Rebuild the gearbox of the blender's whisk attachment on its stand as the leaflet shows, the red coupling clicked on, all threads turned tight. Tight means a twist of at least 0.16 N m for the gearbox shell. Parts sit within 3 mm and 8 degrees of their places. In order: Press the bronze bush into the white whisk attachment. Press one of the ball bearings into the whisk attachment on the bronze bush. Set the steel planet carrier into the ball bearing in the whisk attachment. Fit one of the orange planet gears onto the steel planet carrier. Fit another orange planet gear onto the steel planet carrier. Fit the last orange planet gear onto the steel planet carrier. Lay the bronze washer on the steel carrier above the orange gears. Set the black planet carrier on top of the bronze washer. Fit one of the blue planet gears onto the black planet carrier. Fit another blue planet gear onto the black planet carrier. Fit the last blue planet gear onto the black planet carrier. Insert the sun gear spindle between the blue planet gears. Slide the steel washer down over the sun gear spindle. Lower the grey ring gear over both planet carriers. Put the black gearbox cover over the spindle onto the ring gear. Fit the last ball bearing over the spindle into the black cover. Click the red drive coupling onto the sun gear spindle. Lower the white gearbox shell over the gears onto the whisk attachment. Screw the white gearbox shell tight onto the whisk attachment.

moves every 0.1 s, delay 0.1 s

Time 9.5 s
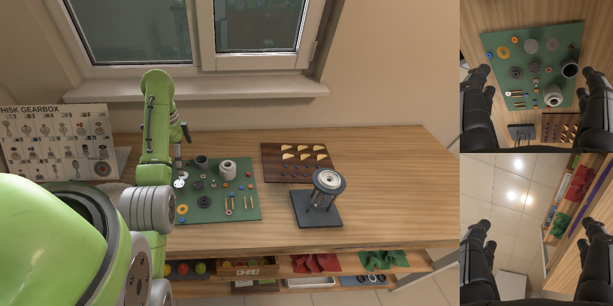C546 R647630276500600500463500593126t518426647i518574647m482574647r482426647e585595238 L460631378505600500506500600126t518574647i518426647m482426647r482574647e460596306 E528546

hold
hold
hold
hold
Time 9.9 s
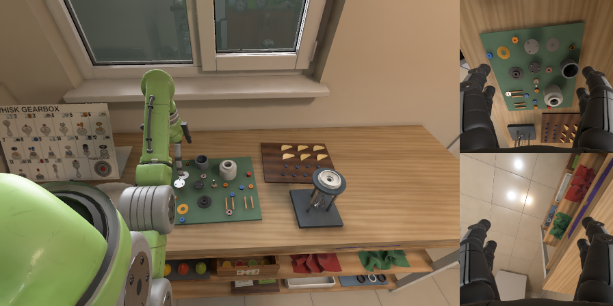C546 R647630276500600500463500593126t518426647i518574647m482574647r482426647e585595238 L460631378505600500506500600126t518574647i518426647m482426647r482574647e460596306 E528546

hold
hold
hold
hold
